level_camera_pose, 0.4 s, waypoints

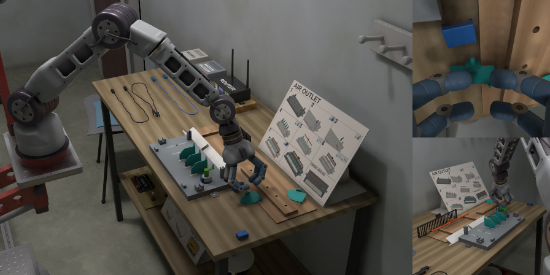R 117 937 1242, 32 91 -25, 88 -19 43, 16, tips 18 -16 131, 18 16 131, -18 16 130, -18 -16 130. Base. Camera 980, -1 52 85, 100 1 0
R529734560532591475588481543016t500500500i500500500m500500500r500500500 B500500500

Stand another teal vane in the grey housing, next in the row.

R529742560532591474589480542016t500501500r500501500
